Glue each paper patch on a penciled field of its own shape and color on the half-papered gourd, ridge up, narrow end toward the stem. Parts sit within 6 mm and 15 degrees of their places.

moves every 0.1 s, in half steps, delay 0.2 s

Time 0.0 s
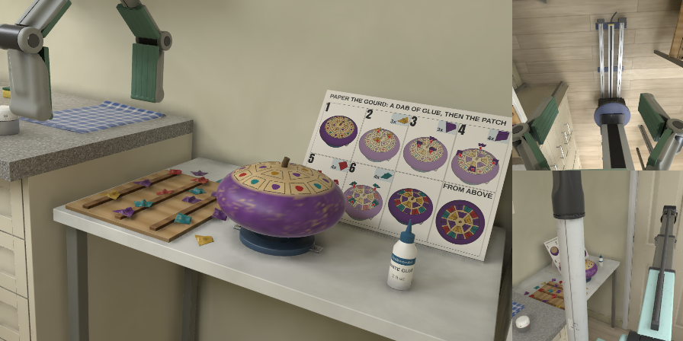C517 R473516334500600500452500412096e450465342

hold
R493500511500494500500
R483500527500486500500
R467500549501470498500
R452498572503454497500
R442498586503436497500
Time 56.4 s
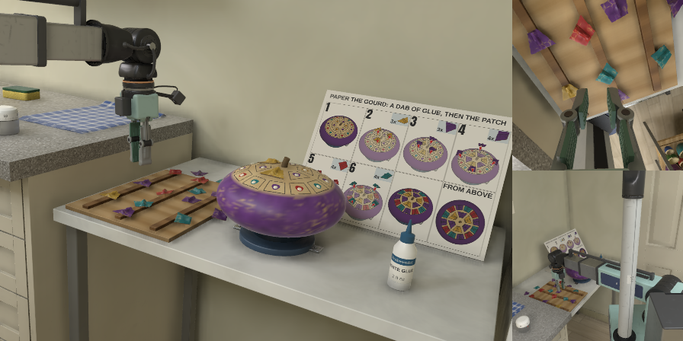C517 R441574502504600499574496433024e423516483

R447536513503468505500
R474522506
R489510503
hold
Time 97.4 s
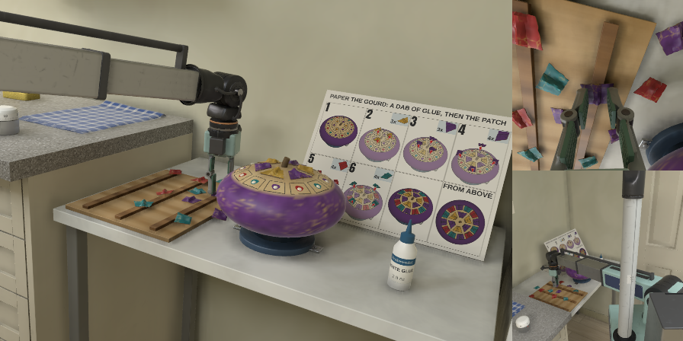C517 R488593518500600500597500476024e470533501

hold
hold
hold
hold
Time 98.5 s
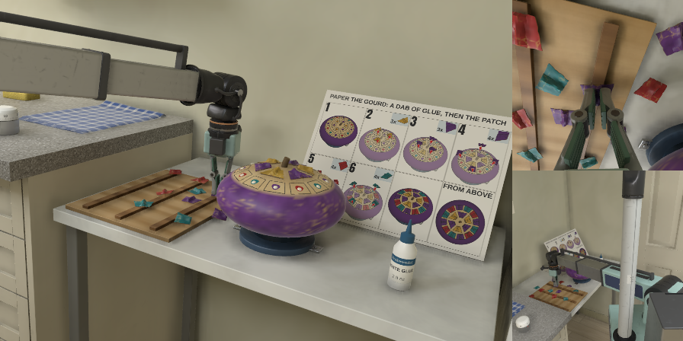C517 R488592518500600500597500476006e470531501

R558370468474498506500
R584370454465498507500
R609390439461500508500
R628414430458500510500
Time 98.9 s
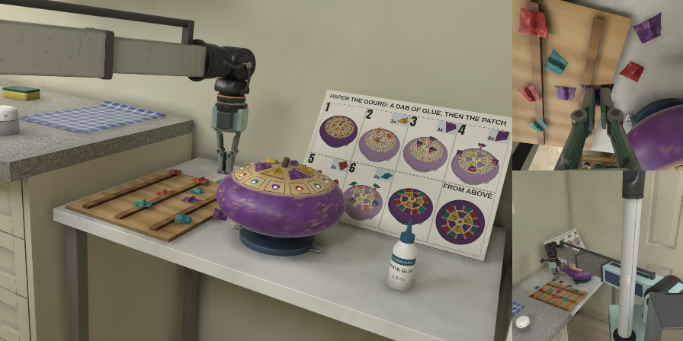C517 R493573515498600491597500477006e478514503

R636444424463500509500
R634468421467498508500
R603498430476498506500
R568522443
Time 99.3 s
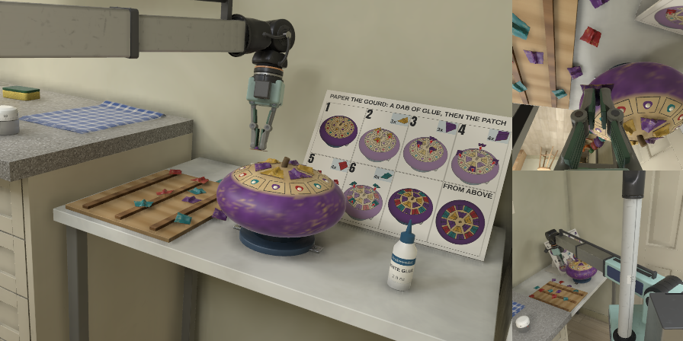C517 R513560504493595470597500477006e501506504

R533532461
R512526478496500499500
R503518490
hold
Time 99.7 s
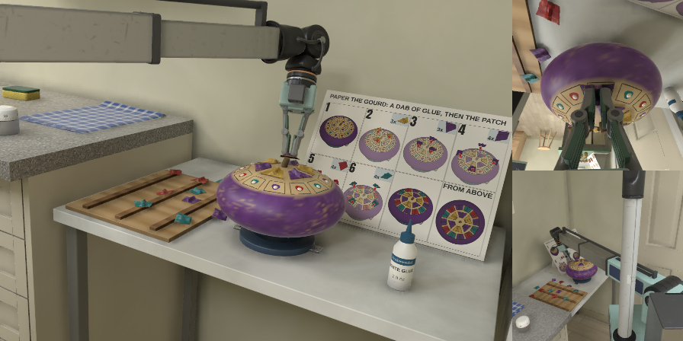C517 R524562495491592463597500478006e509510501

R501506498
hold
hold
R501502498500500500518
hold
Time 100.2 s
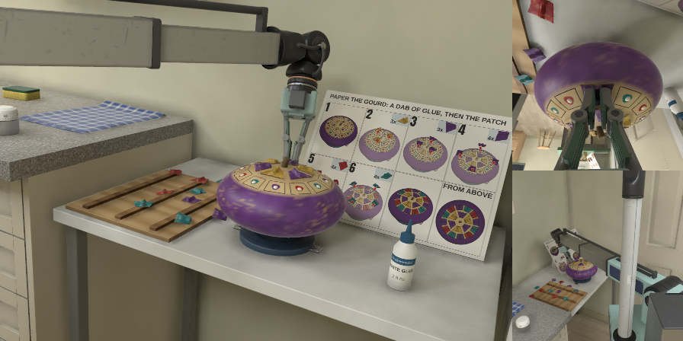C517 R524564494491592462597500477006e509511501

R500502500
hold
hold
R500500500
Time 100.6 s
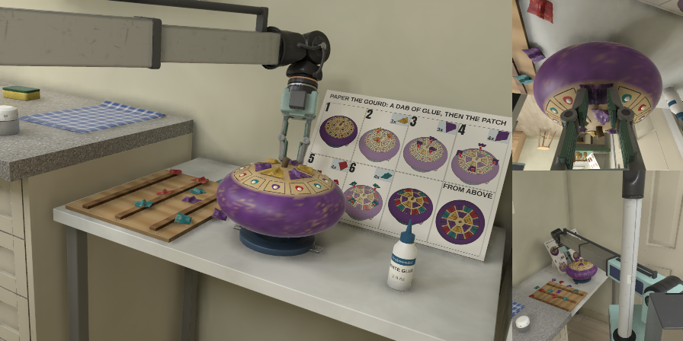C517 R525564494491592462597500477024e509511500

hold
R500498500
R494490507
R483476516
R454474527504502499500
R412482537513506497500
R373500543522510493500
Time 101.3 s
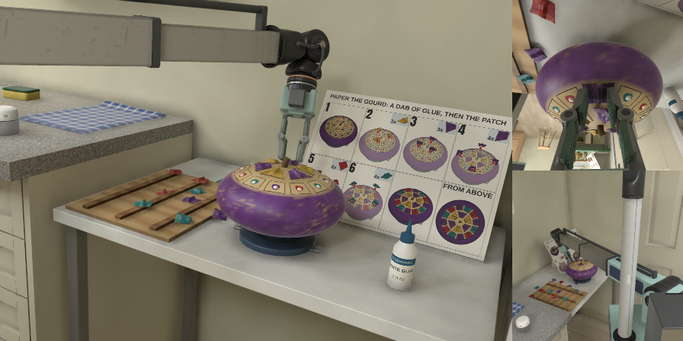C517 R523562495491592462597500477024e507509502

R348516545529514491500
R340532543534516488500
R338546543536516489500
R347564539536516489500
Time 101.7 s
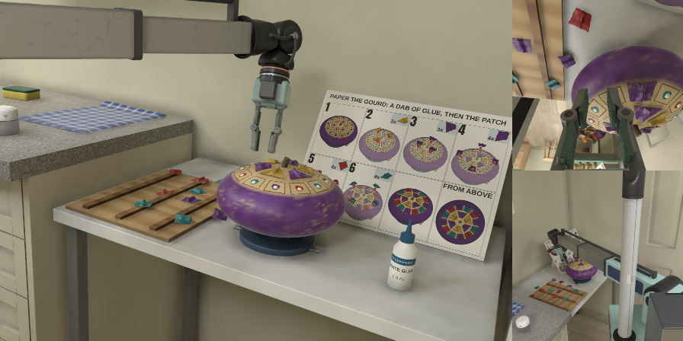C517 R503562502493596473596499472024e485508500

R363582535533516492500
R392588528529514493500
R427582518522510495500
R458562510
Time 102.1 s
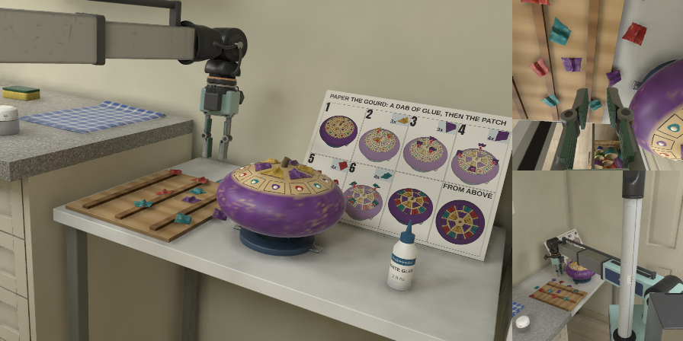C517 R479573509498600492593499463024e460517495

R483536504
hold
R498504501
hold
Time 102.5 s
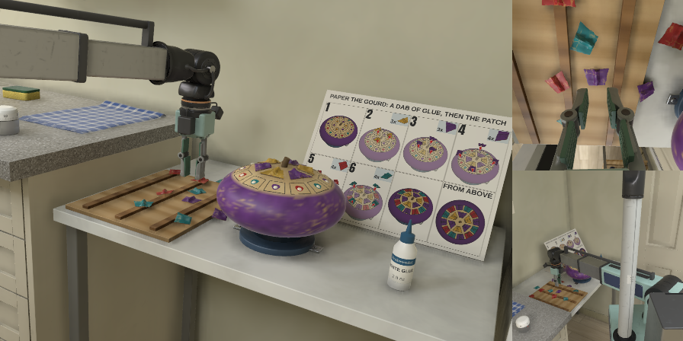C517 R472582510500600500592500460024e455524492

hold
R500514500
R502532501
R501550502
R501562502
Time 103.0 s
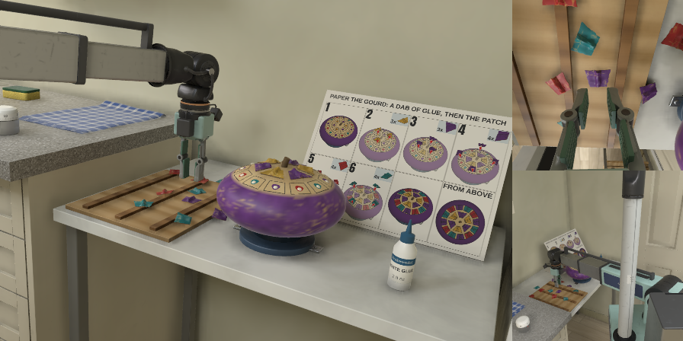C517 R472583511500600500592500460024e455525493

R500558500
R500546500
R500528500
hold
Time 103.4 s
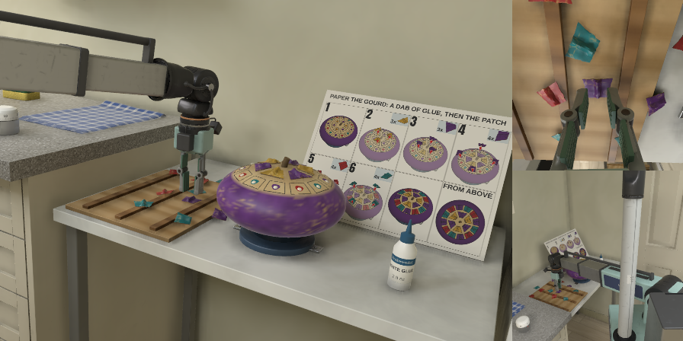C517 R472593511500600500592500460024e455533493

hold
hold
R500500500500500500490
R500500500500500500490
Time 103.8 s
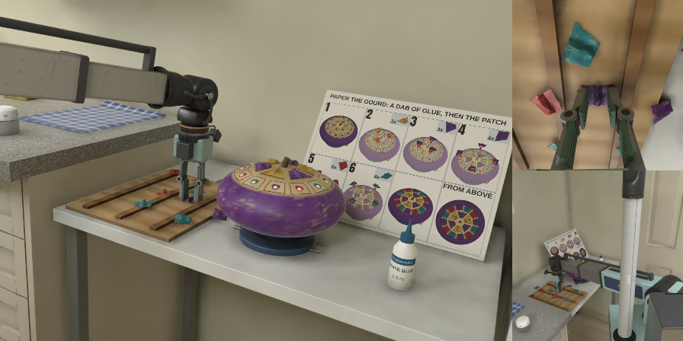C517 R472595511500600500592500460024e455535493

R500500500500500500490
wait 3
R500500500500500500486
hold
hold
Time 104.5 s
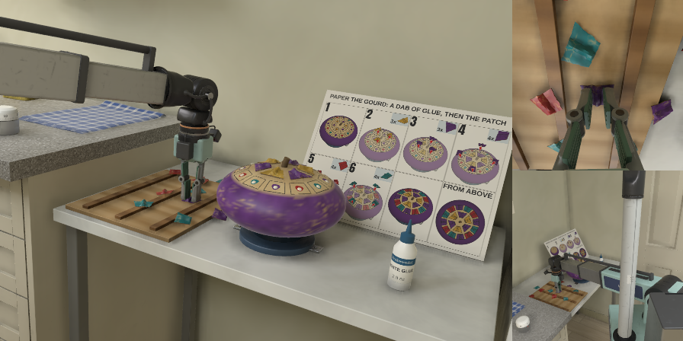C517 R472595511500600500592500460011e455535493

hold
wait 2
R500478500
R502454499500502500500
R520422489499512504500
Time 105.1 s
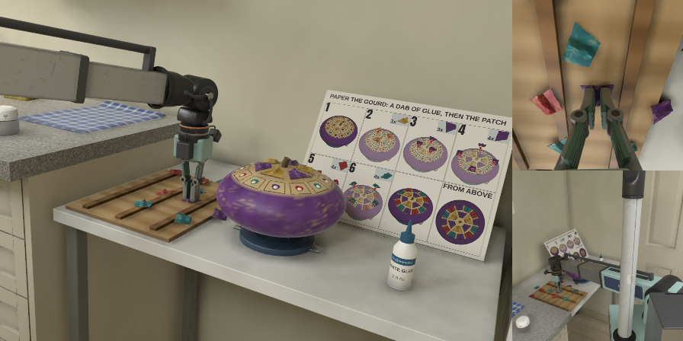C517 R472595511500600500592500460006e455534493

R542404474498524506500
R566392459497538512500
R583388449496550514500
R591388445495560517500
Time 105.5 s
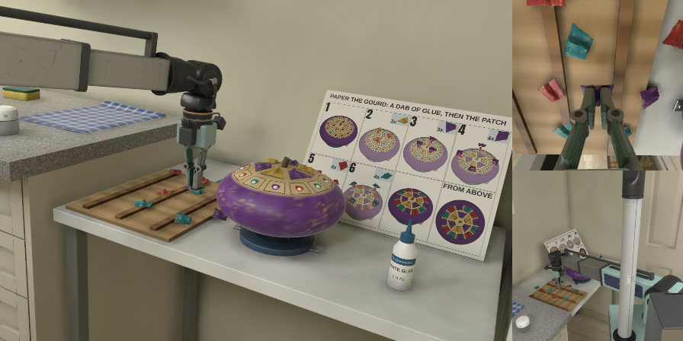C517 R476583509498600500588502453006e461522490

R596392442494566517500
R598398441493570519500
R601406437491572520500
R608418435490574522500
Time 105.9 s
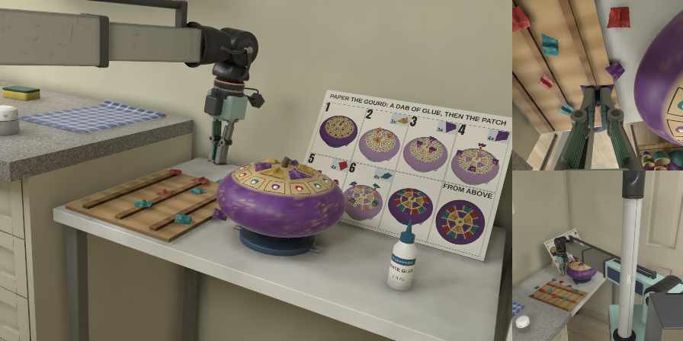C517 R490565500489599500568507427006e480507483

R615432431490574522500
R622454426490572522500
R627476424488568522500
R630502422488564522500
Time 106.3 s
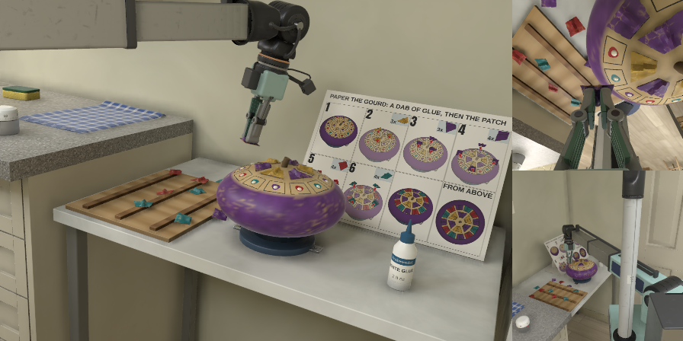C517 R508551489477597502531509405006e503497473

R630522422489560520500
R625540425489552518500
R613552430490544514500
R580558446494530509500
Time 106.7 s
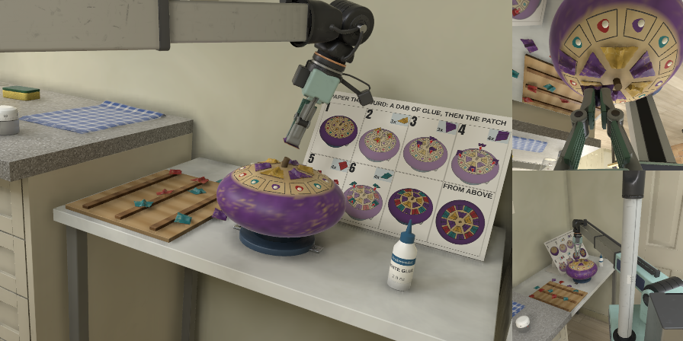C517 R529552476467594506495505400006e528500460

R544560466497518505500
R515550483
R502534494
R498518499
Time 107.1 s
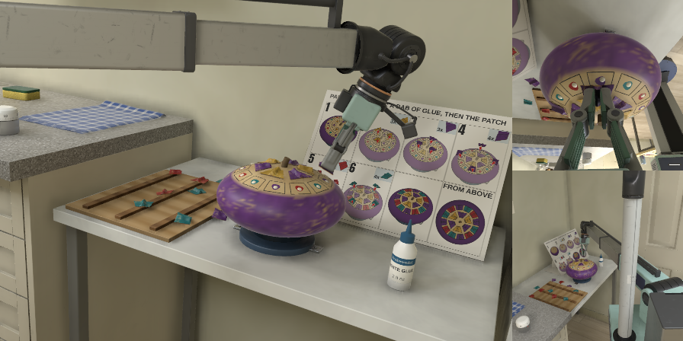C517 R541561468462592509478500402006e539509453

R496510501
hold
hold
R500502500500500500518
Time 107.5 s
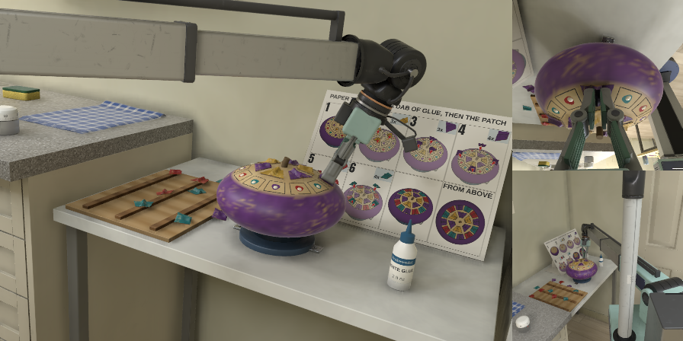C517 R541564467462592509477500403006e539511453

hold
hold
hold
hold
hold
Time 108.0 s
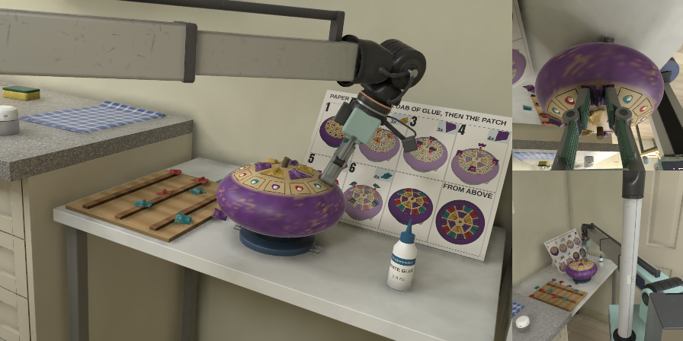C517 R541564468462592509477500403024e539511453

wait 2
R500500500
hold
R501496498
R504478499
R504456501499500498500
R483428510498500493500
R451412522493502486500
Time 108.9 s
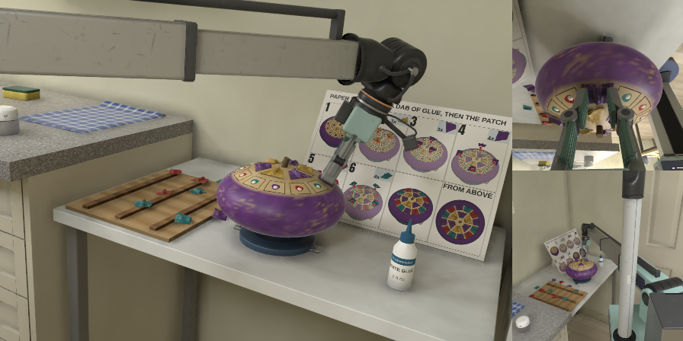C517 R541561467463592509477500403024e540509453

R412420537491502477500
R382442550489502472500
R363466557490502466500
R356482562489500462500
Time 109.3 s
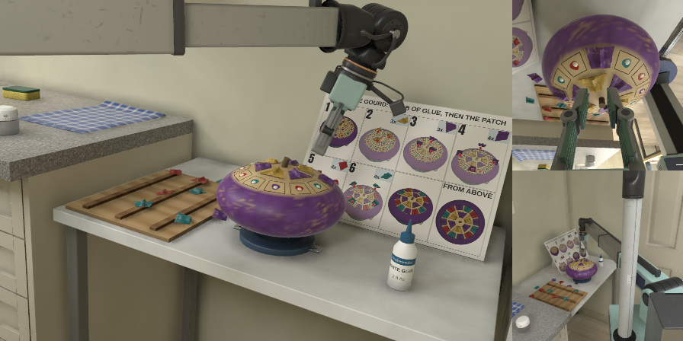C517 R530549472472596505476499403024e523496459

R352492561492500459500
R351498563493498457500
R354502561495496455500
R356510562498494454500
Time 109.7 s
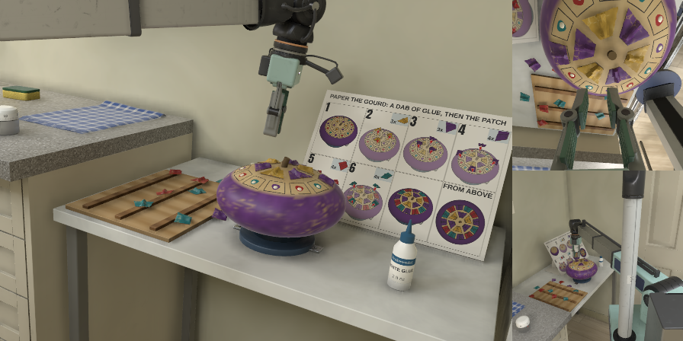C517 R507547483494600500476498403024e489492469

R363532557499492454500
R380562549503490455500
R422600531504488460500
R468628512506488462500
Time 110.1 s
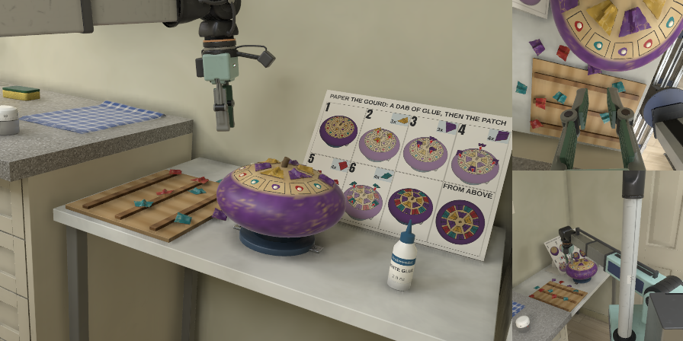C517 R484551492520598499480503402024e455497476

R507640498506488469500
R525638490507488473500
R530614489506490479500
R527588492
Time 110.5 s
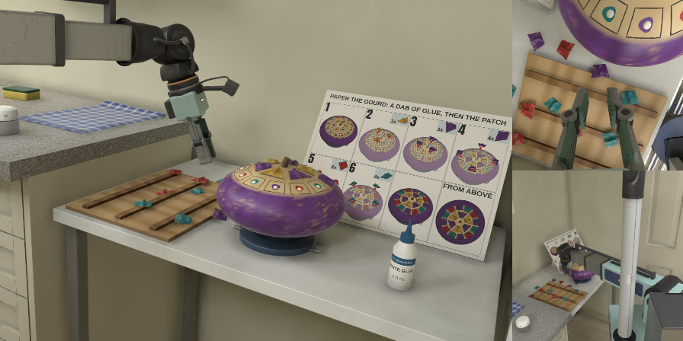C517 R482572493538592503487509401024e442518474

R517552496502496492500
R509526498
hold
hold
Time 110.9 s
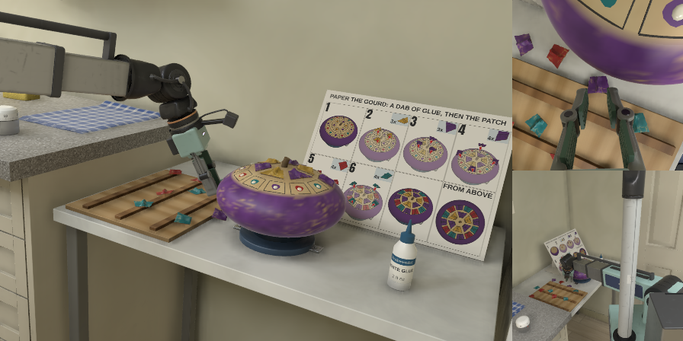C517 R485583493544590506491511401024e442529472

hold
R508514500
R516528502500502500500
R524546504
R528554505501504498500
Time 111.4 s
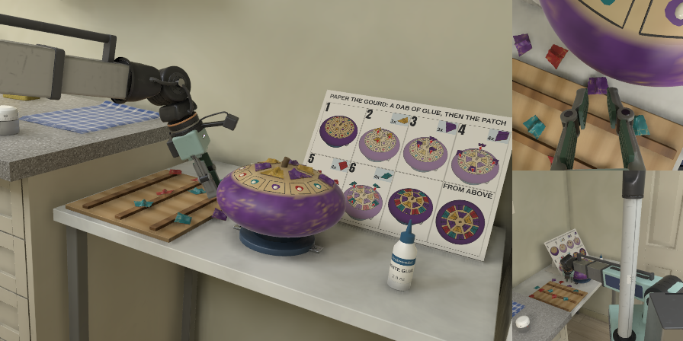C517 R486585492544589506491511401024e443531472

R526552503
R522542504
R512524501500500500500
R506512502
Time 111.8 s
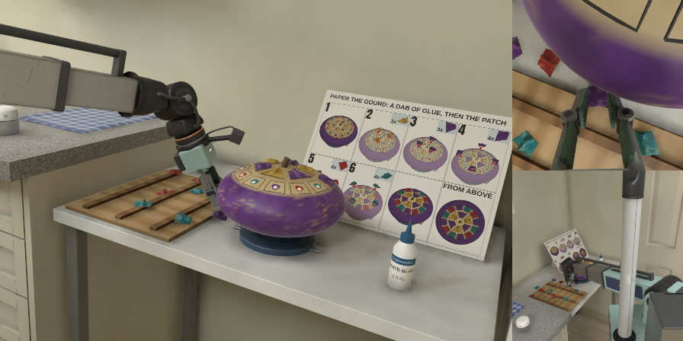C517 R490593493545589506489511401024e447538473

hold
hold
R500500500500500500476
hold
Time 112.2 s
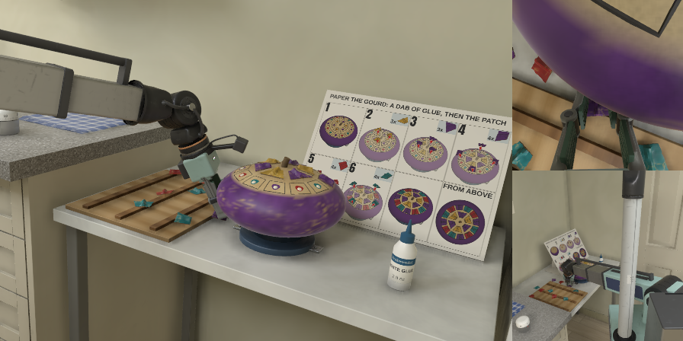C517 R491595493545589506490511401024e448540473

hold
hold
hold
hold
hold
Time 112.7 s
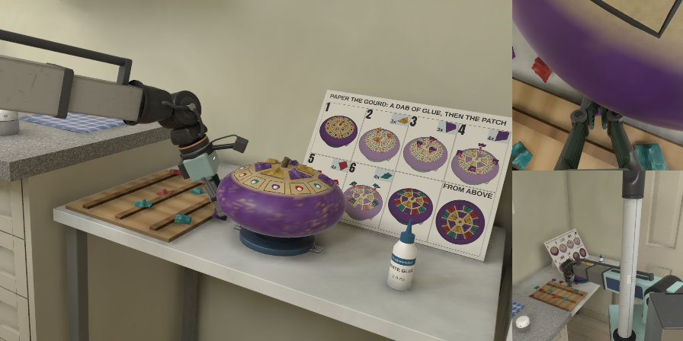C517 R491595493545589506490511401006e448539473

hold
R492478498
R482452499499498502500
R459416506500486508500
R440392517500474515500
R426374530503456521500
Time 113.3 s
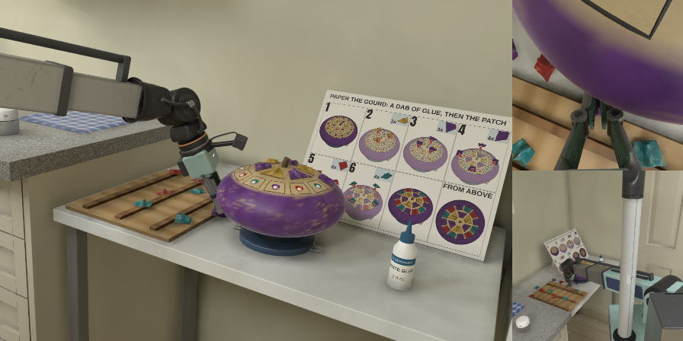C517 R490591493544589506490511401006e446534473

R423366536506444524500
R436360525513432522500
R457364499521426516500
R500390459531422506500
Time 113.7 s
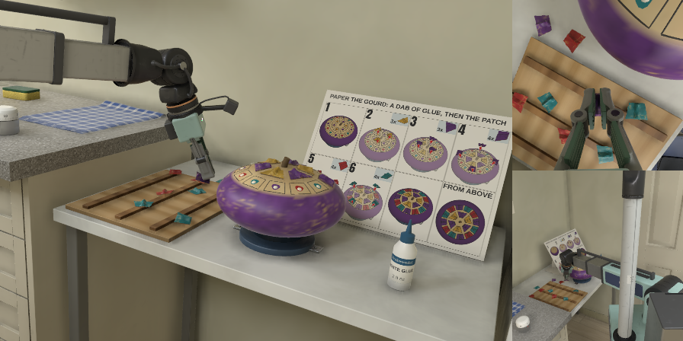C517 R478571498532593516512513402006e442514470

R539426421538420497500
R572464399543422484500
R589486389548426473500
R594498386550434459500
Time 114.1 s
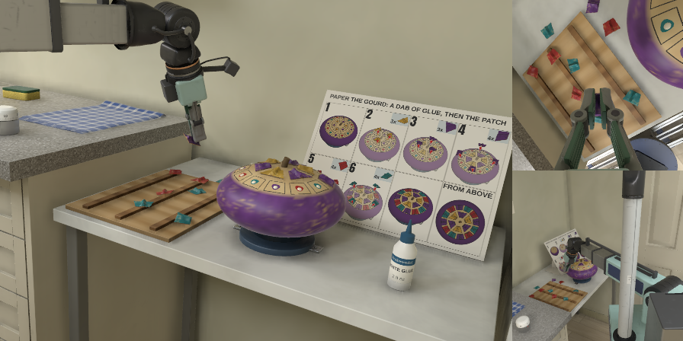C517 R478554491516590542551529419006e451505449

R596504384550440449500
R597506383549450440500
R599508383546458435500
R601514384541468436500
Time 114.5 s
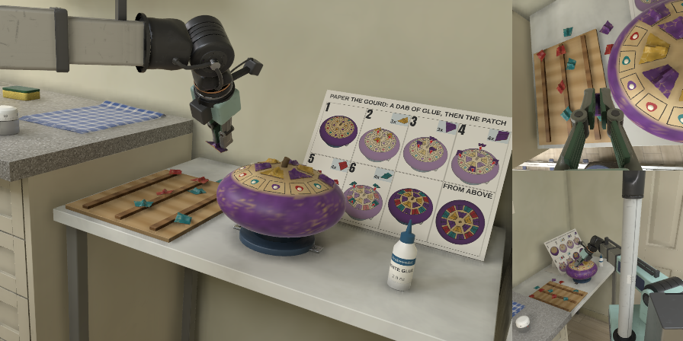C517 R493553473512571569583532454006e464514420

R596524393534476441500
R579538419524486455500
R558546453514492471500
R534542482506498485500
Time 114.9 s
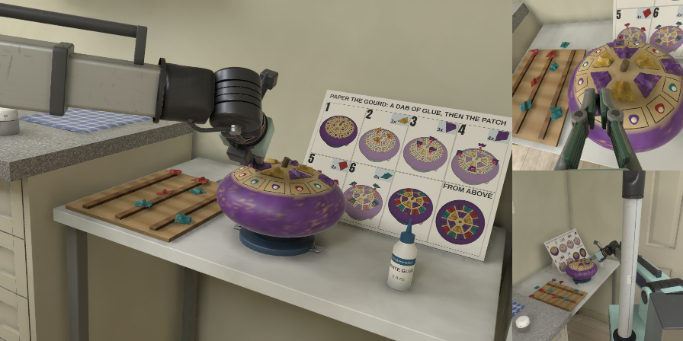C517 R509556454518548586596509475006e475528399

R516530496
R506518502
R501510502
hold
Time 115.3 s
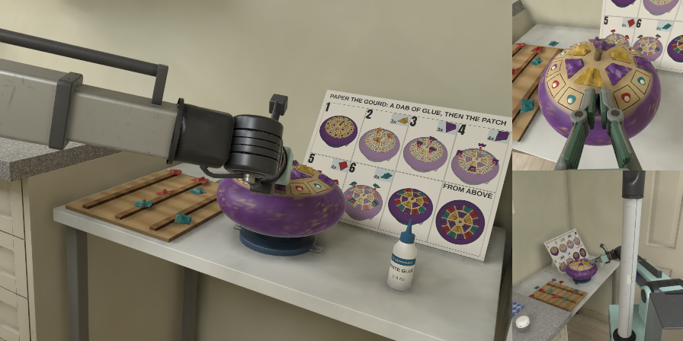C517 R514562450521542588597500477006e478534396

hold
R499502502500500500518
hold
hold
hold
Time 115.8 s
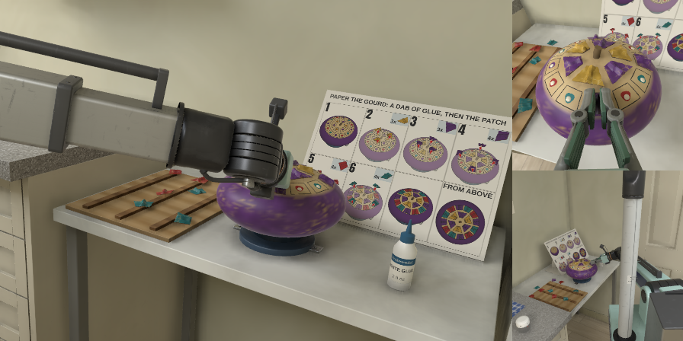C517 R514563451521542588597500477006e478535396

hold
hold
hold
R502500501
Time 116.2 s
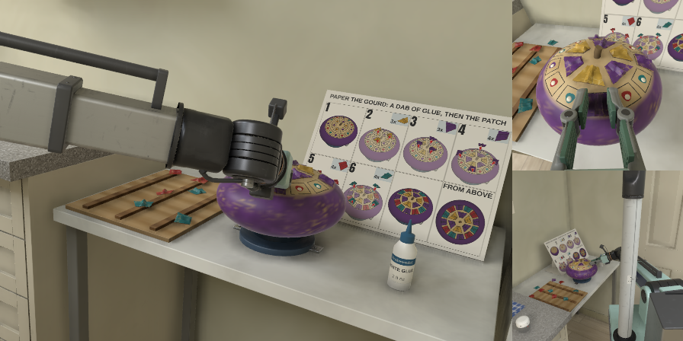C517 R514563451521542588597500477024e478535396

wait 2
R500488500
R496470501498498501500
R494448523491492504500
R492432564482484506500
R495428606469476508500
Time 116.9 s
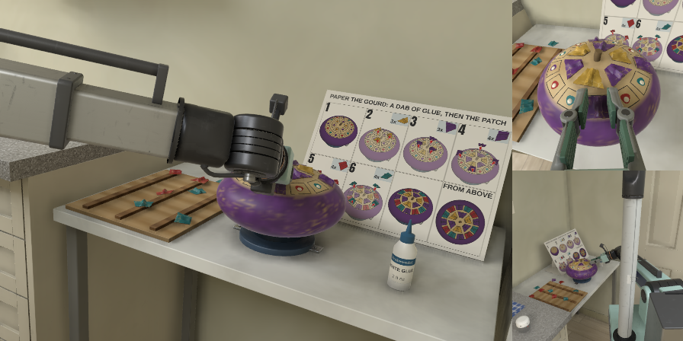C517 R514559451519544588598501478024e478531397

R495430637458468512500
R496444650447464513500
R499464657439464513500
R499492657432466509500
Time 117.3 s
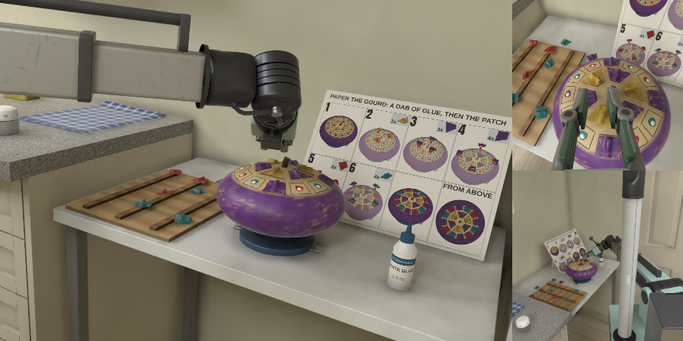C517 R513548470503562579600503493024e488513418

R499524655426468506500
R499554646423472501500
R502580637425476495500
R502600629426480489500
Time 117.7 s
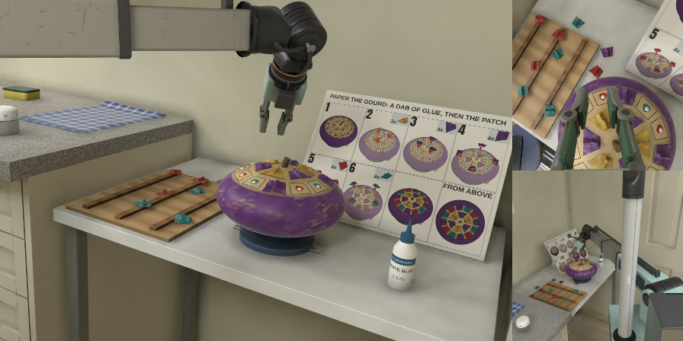C517 R513550496488587547599509510024e498502457

R501612622430484484500
R502616618435488479500
R502616612444492477500
R503606594456496480500
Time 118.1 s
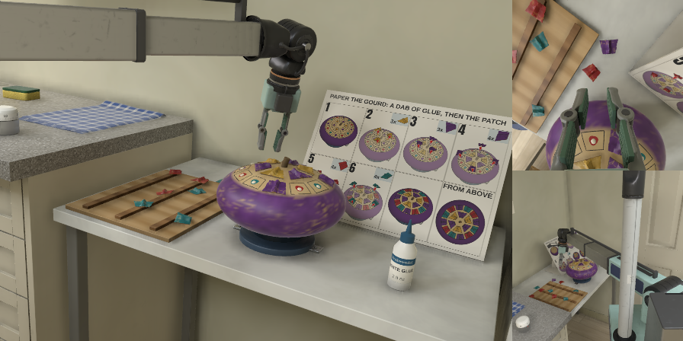C517 R514567516491599508598507516024e499511496

R501590568469498484500
R502564542480498489500
R501536519
hold
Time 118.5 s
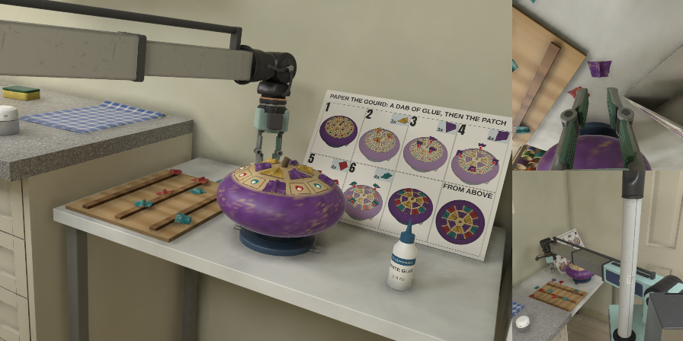C517 R514583529501599487598501517024e496524519

hold
R500500500
hold
R500502500
R501514498
